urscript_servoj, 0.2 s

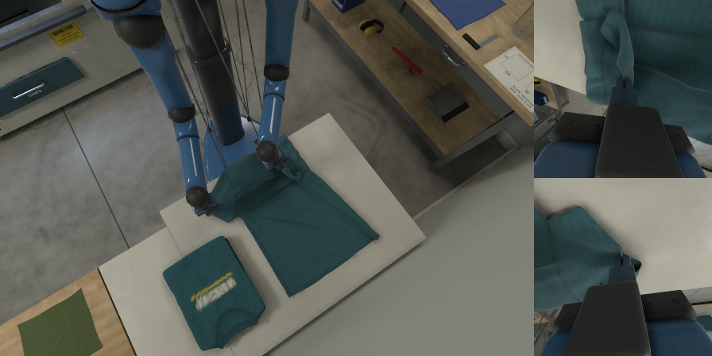R joints 20 -1 89 0 -88 -19, 408 -332 29, 0 1 -100, -1 -100 -1, 2. L joints -39 10 82 -14 -102 36, 409 20 74, 1 30 -95, -1 -95 -30, 3. Torso joints 818. Base. Camera 742 -258 1243, -25 16 -95, 53 85 0
servoj([0.3434, -0.0133, 1.5535, 0.0057, -1.5437, -0.3296]) # right
rq_move(248) # right
servoj([-0.6770, 0.1759, 1.4348, -0.2476, -1.7883, 0.6284]) # left
rq_move(248) # left
set_torso([0.818])
set_base([0.000, 0.000, 0.0000])

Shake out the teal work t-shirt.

servoj([0.3431, -0.0131, 1.5533, 0.0048, -1.5432, -0.3294]) # right
rq_move(255) # right
servoj([-0.6271, 0.1331, 1.5814, -0.2268, -1.8588, 0.5613]) # left
rq_move(255) # left
